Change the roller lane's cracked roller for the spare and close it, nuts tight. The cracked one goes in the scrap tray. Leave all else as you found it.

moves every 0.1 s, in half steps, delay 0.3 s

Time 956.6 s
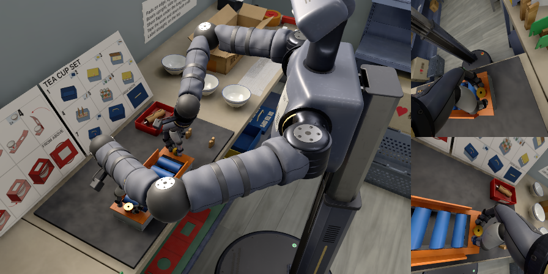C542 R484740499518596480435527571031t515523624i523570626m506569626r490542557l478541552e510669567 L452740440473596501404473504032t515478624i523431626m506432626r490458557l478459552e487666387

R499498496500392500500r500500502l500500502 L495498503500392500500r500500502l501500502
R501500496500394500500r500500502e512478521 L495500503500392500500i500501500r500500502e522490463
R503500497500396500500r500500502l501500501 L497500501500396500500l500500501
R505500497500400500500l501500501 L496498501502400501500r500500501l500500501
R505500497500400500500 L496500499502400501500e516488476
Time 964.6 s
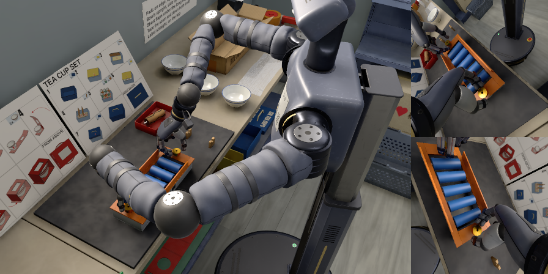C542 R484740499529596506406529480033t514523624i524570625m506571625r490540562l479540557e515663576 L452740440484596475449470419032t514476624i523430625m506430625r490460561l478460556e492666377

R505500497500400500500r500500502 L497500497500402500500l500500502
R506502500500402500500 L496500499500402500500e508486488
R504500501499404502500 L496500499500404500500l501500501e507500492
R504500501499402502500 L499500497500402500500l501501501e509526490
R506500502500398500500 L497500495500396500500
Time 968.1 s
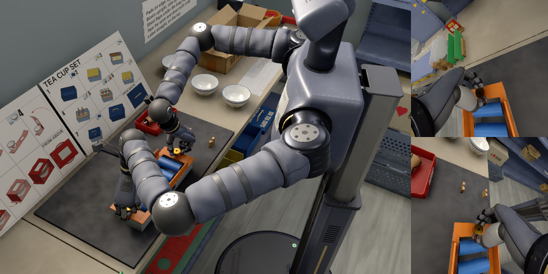C542 R485742499480598493592521534021t515529624i524566625m506565625r491540560l479539555e505666558 L451742440509598519540479589021t516471624i523436625m507435625r490460561l479460555e491672381

R499498496499614502500e527502555 L499500504502614501500t499486496i499505499m500507498l500499498e529478455
R497500495499612502500 L499500502502610501500t499488497i499504499m500506498r499499498
R497500497498606499500t501513496r500501499l500501499e526488546 L499500502502604501500t499486496l500499499
R497498497498600499500 L499500502500600500500t499484495i499505498m500507497r500499499l500499499e515482479
R497500497500592500500 L499500502500594500500r500498499
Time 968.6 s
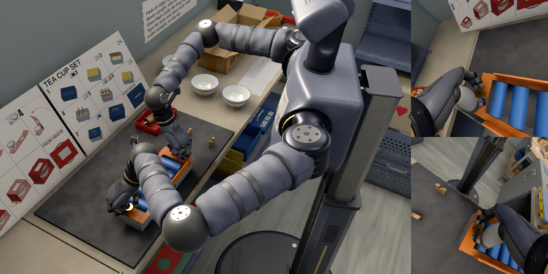C542 R485742499483598513579521443021t515529625i524565625m506564625r490541558l479540552e510667568 L451742440521598503596479516020t516471624i524437625m506436625r491459558l479460552e497668370

R497500497500586500500t501514496r500501499l500501499 L499500502502586501500
R496498499500584500500t502516496i499494499 L500498500503584499500
R496498499500584500500t502518495i499493498m500494498r500501499e514488517 L500498500501584498500e500502500
R496500499500586500500t503519494i499492498e517524520 L499500502500584500500
R496500499500588500500 L499500502501586498500e483506522
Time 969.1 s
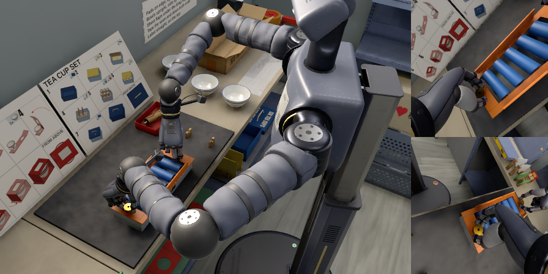C542 R485742499501598521494521402021t514529624i524565625m507564625r490542556l478542551e516661579 L452742440513598484565479427020t516471624i523437624m506436625r490457556l478458551e500665365

R497498501500590500500 L501498503501588498500e476502530
R496500501500592500500 L500498500501592498500t497485496m500507498
R496500501500600500500 L502498501501600498500
R497500501500608500500 L502500501501606498500e470510549
R497500501502612501500 L502500501499612497500
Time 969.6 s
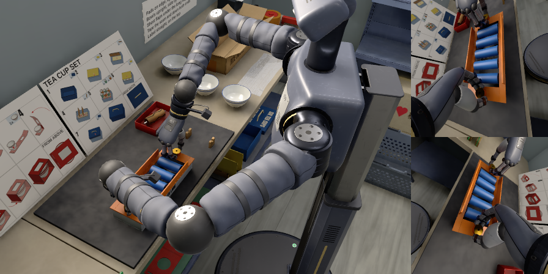C542 R485742499515598514429521433020t513529624i524565625m507564625r490543556l478542551e519666582 L452742440499598479498479402020t517471624i523437624m506436625r490457556l478458551e497666369

R497500501503614499500t505518495 L502500501499614497500e469498557
R499500502501614498500 L500500500501614498500
R501500503501614498500e476534444 L500500500499614497500
R501500503501616498500t507519494i498493498m499493497e474516444 L500500500498614499500t496486495
R502500501501616498500e471494445 L500500500498616499500
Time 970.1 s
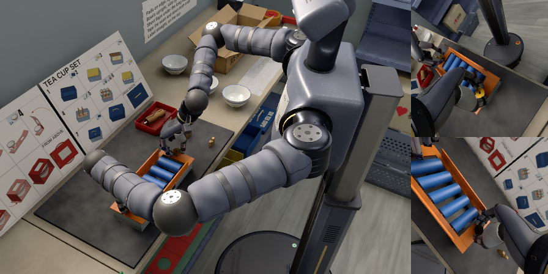C542 R484742499519598492409521535020t513529624i524564625m507564625r490543556l478542551e514678572 L452742439480598492411479460020t517470624i523436624m506435625r490457556l478458551e488668384

R504500501501614496500e474486450 L500500500498616499500
R502500501501606496500e483498461 L500498500498606499500
R502498501503568499500 L500498500499566497500
hold
R499500502501504498500
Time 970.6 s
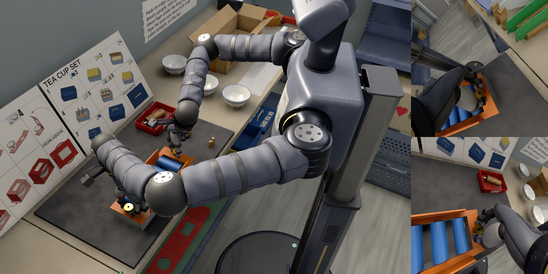C542 R485742499502598478488522597020t514530624i524565625m506564625r490543556l478542551e508678559 L451742439483598514423478560020t516471624i523436624m506435625r490457556l478458551e485665392

hold
Rt503513496i499493498m500495498 Lt498489497i500504499m500506498
R499498502499494497500t501505499i500498499m500498499e498492499 L503498503500494500500t499496499i500501500m500502499
R498498499499482497500t500499500i500501500m500501500e495474503 L503498503499482502500t500501500i500499500m500499500
R497496501496446499500t500498500i500502500m500502500e497456516 L505496504501446503500t500502500i500498500m500498500
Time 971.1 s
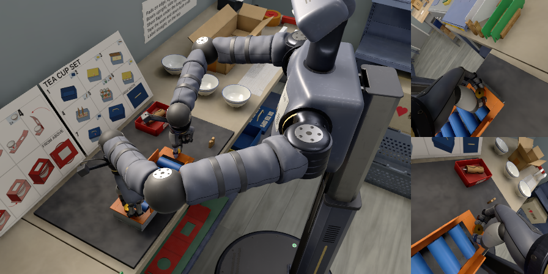C542 R485742499497598479508521597020t515530624i524565625m506564625r490543556l478542551e508679558 L451742439487598516436479574020t515471624i523437624m506435625r490457556l478458551e485665392

R496494501494408498500t500497500i500503500m500503500 L505494504505410506500t500503500i500497500m500497500
R496494501495392496500t500496500i500504500m500503500 L505494506504394508500e511508472
R496494499495390494500i500502500 L503494505502392507500t500502500i499499500
R496494499495392494500t500497500r500499502l500499501 L501494504500392506500e515498465
R499494497495392494500r500500503l501498503 L501496504500392506500
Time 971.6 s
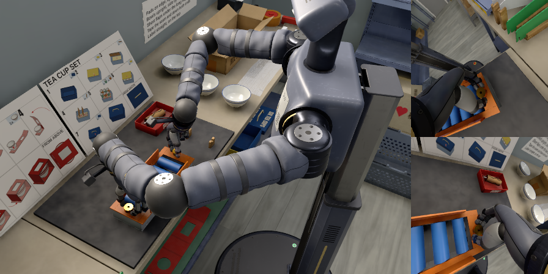C542 R484741499510597478460524588027t515527624i524569625m505568625r490543556l478542551e508672562 L452741440477597508409475534027t515474624i524433625m506432625r490457556l478458551e486666390

R499496496499392497500m501501500r500499503l501497504 L499496504499392504500i500501500
R499498496500392500500r500499506l501499505 L499498504500392500500m500499500r500501501l500500501e520496462
R502500494500392500500l500499503 L497500503500392500500t500501500i500499500r500502504l500500503
R501500496500392500500r500499504e512482516 L495500503500392500500r500501504l500501503
R503500497500396500500t501500500r500499503l500500502 L496500501500396500500r500500503
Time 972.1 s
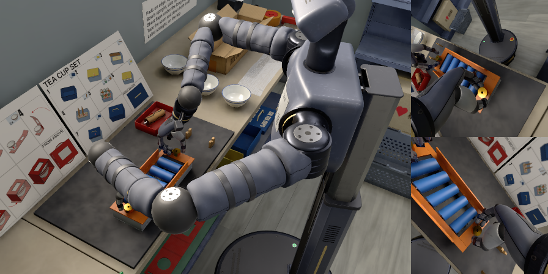C542 R484740499529596497405529510032t514523624i524570625m506570625r490541559l479539554e513665574 L452740440477596481426471439029t515475624i523432625m506430626r490457556l478458551e490667381

R503500497500400500500r500500502 L496500501500400500500i501499501r500500503l501502503
R505500497500402500500r500500502 L496500499500402500500r500499503l501502503
R503500497499404502500l501500502 L496498499500404500500i500499500r500500503l501501503
R505500497499406502500 L496498499500404500500t500501501e509484486
R506500500500406500500e490504486 L497500497500406500500i500499500r500500502l500500502e507494490
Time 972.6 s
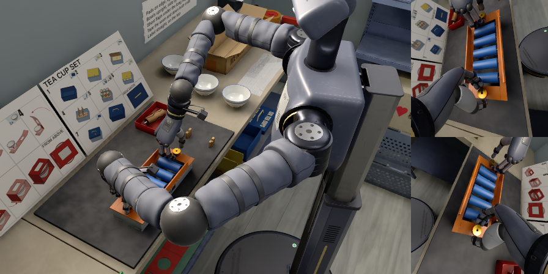C542 R484740499516596525448530420032t515523624i524570625m506570625r490540566l478539558e515661578 L451740440506595471520470407031t515476624i524430626m506430626r490458562l479461556e496663371

R504500501500402500500 L497500497500404500500r500500502e509528490
R504498501500398500500 L497500497500398500500r500501501l500500502
R506500502502394501500 L498502493500392500500r500501501
R505502504502390501500 L499498496500390500500
R505500506500390500500e482508465 L501500496500390500500r500501501
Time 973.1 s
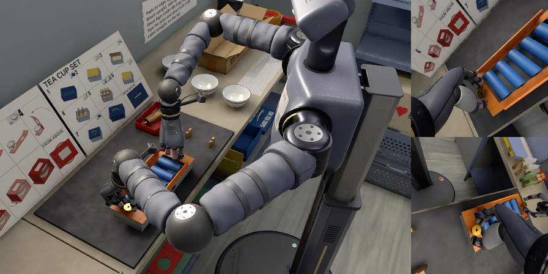C542 R485740499493596528524529407032t515523624i524570625m506571625r490540566l479539560e513662575 L451740440526595485582470452033t515477625i524429626m506430626r490458565l479461559e498664368

R505500506500392500500 L501500496500392500500
R501500504500392500500e482492465 L501500496498392499500
R498502506500390500500 L503500497498390499500e479516535
R498500506503390499500 L505502497497390501500e478504537
R498504506504392495500 L506504500495392503500e476502545
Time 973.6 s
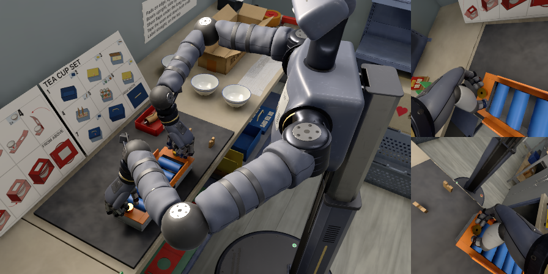C542 R485740499472596508592529473032t515523624i524570625m506571625r490540566l479539560e509665566 L451740440526596515583470547033t515477625i524429626m506430626r490460566l479461560e496668372

R499508504505392491500 L506508502491392501500
R495508503507392492500 L503508503489392501500
R496508501508406494500e491486470 L503506503490406499500e489540543
R498504499506448495500 L504504501494448498500
L503502499498484499500
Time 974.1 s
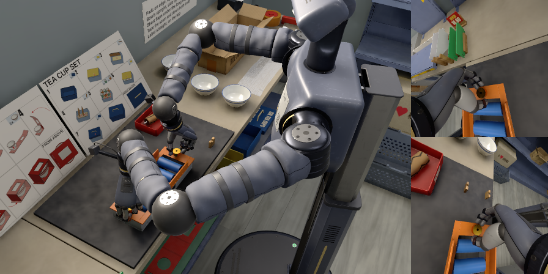C542 R485741499482597483570525567032t515523624i524570625m506571625r490540566l479539560e505663557 L451741440500597525501475597033t515477625i524429626m506430626r490460566l479461560e489672383

hold
hold
R500500500t500505500i500495500m500495500 L499500502500502500500t500493500i500506500m500505500
R500500500499502502500
Rt500505500i500495500m500495500 L500500500500504500500t500494500i500501500m500505500
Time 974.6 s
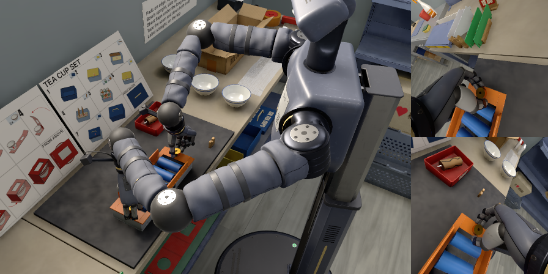C542 R485742500491598482544521587032t515523624i524570625m506571625r490540566l479539560e503661553 L452742439493598520468479592033t515477625i524429626m506430625r490460566l479461560e488677389

R500500500500504500500t500504500i500495500m499500500 Lt500499500m500505500
Rt500502500i500499500m500499500 L500500500500502500500t500495498i499505499m500502499
R501500498500506500500t501508498i499497499m500495499r500500498l500500498 L500500500500506500500t501489496i499508498m500504497r500500498l500500498
R501500498500520500500t501514496i498494498m500492497r500500497 L500500500500522500500t501486496i499509498m500505497r500500497l501500497
R503500499500542500500t501511496i499495498m500494497l501500497 L498498499500542500500r500500497
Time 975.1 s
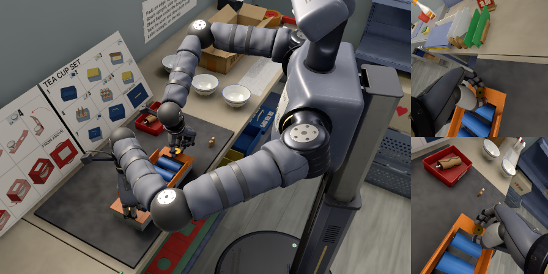C542 R485742500490598482546521586023t515528625i524565626m506567625r490540566l479539560e503661553 L452742440494598520470479593024t515472625i524432626m506435626r490460566l479461560e488677389

R503500499500574500500t501510497i499494498r500500497 L498498499502572501500r500500497l501499497
R503500497498600499500r500500497l501500497e507516519 L496498499502600501500r500500497
R504498495498612499500t501511497r500500497 L496498501500612500500t500488497r500500497l500500498
R502498494500614500500r500500497l500500498 L496498501500614500500t500487496m500506498r500500497l500500498e521478452
R502498494500612500500t501512497r500500497l500500498 L495498503502614501500t500485496i499507498l500500498
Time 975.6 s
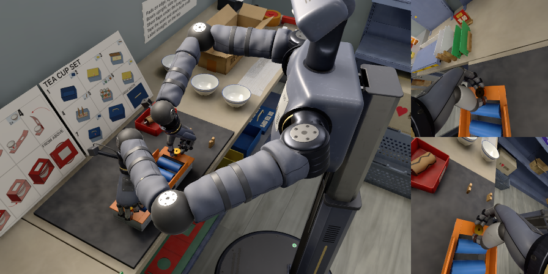C542 R485742499483598488578521559021t515529624i524564625m507566625r491540563l480539557e504664554 L452742440503598521513479597021t515470624i524434626m506435625r490460562l479460556e489675386

R500498494499612502500m499494499l500500498e522506549 L497500503502614501500t500487496r500499497l500499498e526476451
R499500496499614502500m499494498r499501498l500501498 L497498503502614501500t501485496l500499498
R497498495498612499500t500513496e529496555 L499498504502612501500t501483495m500507498
R497498495498606499500t500514496m500494498l500501499 L499498504502606501500t501482494i499507498r499499499l500499499
R497500497500602500500t500515496i499494498r500501499l500501499e524484543 L499498504500602500500l500499499e515478479
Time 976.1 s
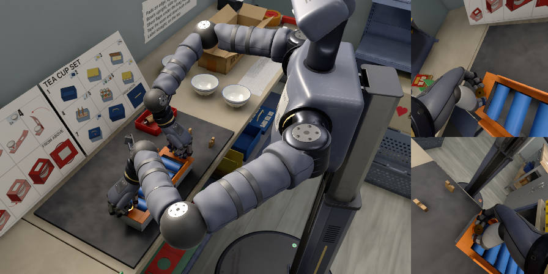C542 R485742499482598512583522448021t516529624i524564625m506565625r490540558l479540553e510668567 L451742440521598505595479522021t515471624i524435625m506436625r491459557l479459552e496669371

R497498497499596502500t500516495i499493498m500494498 L499498504502596501500r499499499
R497498497499588502500r500501499l500501499 L501498504502588501500
R494498498498584499500r500501499e511472518 L501498504502584501500
R494498498498584499500r500502499 L501498503500582500500e494494506
R496498499500582500500e514508517 L501498503501582498500e493494508
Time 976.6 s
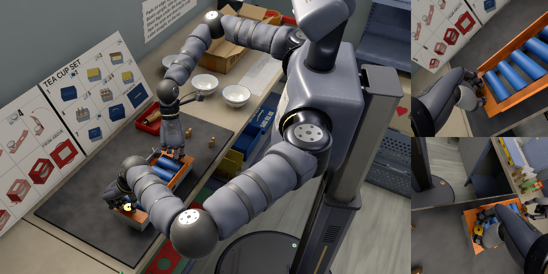C542 R485742499497598521514521403020t515529624i524564625m506565625r490541557l478541551e515665577 L452742440517598487579479442020t515471624i524435625m506436625r490458556l478458551e500665366

R496498499500582500500e516538517 L501500504501584498500
R496500501502588501500 L503500503500588500500e482508524
R496500501502590501500 L503498503500590500500t498483495r500499500
R495500503502596501500 L504498501501596498500
R497498503502604501500t504516496i499495499 L504500501499604497500e471512547
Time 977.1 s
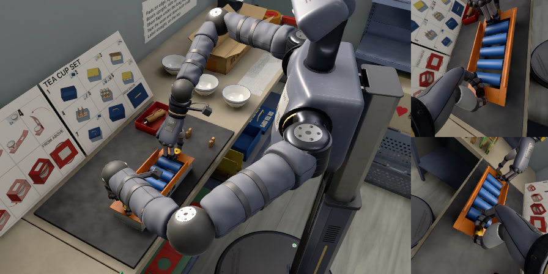C542 R485742499515598515434521428020t513529624i524563625m506565625r490543556l478542551e519665582 L451742440500598479505479402020t517471624i524435625m506437625r490458556l478458551e498665369

R497500503502610501500 L504500501499610497500
R499500504502614501500 L504500499499614497500
R499500504502616501500e474536448 L503500499498616499500e471498554
R499500504503614499500 L503500497498616499500
R501500504501614498500e476530444 L501500496498616499500t497483495e481492547
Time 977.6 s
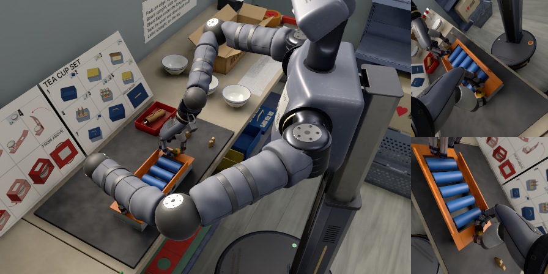C542 R484742499521598498402521506020t514529624i524563625m506565625r490543556l478542551e517672578 L452742440484598487428479434020t517471624i524435625m506436625r490457556l478458551e492668378

R503500503501616498500e474510444 L501500498498616499500
R504500501503616499500e472492447 L501500498498614499500
R504500501503614499500e478486457 L499500497497614501500
R504500501503584499500 L499500497497586501500
R502500501501538496500 L500500500498538499500
